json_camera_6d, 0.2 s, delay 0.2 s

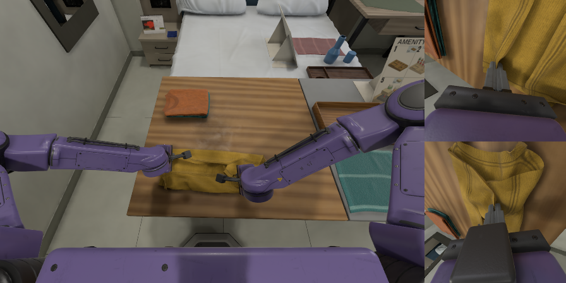R 105 132 677, -6 10 99, 10 99 -10, 3. L -170 61 737, 1 1 100, -2 100 -1, 3. Base. Head 0 57. Camera 678, 0 -54 -84
{"right": {"position": [0.105, 0.132, 0.677], "rotation": [0.993, -0.093, 0.068, 0.099, 0.990, -0.097], "gripper": 0.003}, "left": {"position": [-0.170, 0.061, 0.737], "rotation": [1.000, 0.018, -0.006, -0.018, 1.000, -0.015], "gripper": 0.003}, "base": [0.000, 0.000, 0.000], "head": [-0.001, 0.999]}

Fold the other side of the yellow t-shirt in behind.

{"right": {"position": [0.105, 0.134, 0.678], "rotation": [0.993, -0.094, 0.068, 0.100, 0.990, -0.095], "gripper": 0.001}, "left": {"position": [-0.170, 0.066, 0.736], "rotation": [1.000, 0.018, -0.005, -0.018, 1.000, -0.013], "gripper": 0.000}, "base": [0.000, 0.000, 0.000], "head": [-0.002, 0.998]}
